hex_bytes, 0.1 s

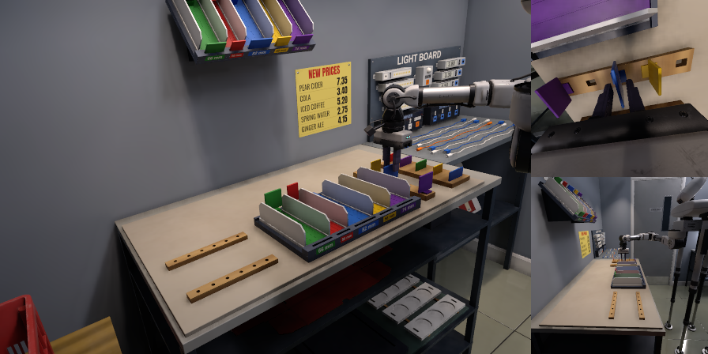R 371 406 1066, 0 100 0, -54 0 84, 24. Base. Camera 484, -3 36 93, 100 9 0

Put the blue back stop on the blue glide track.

7FE7FE844800800800C7A800800800
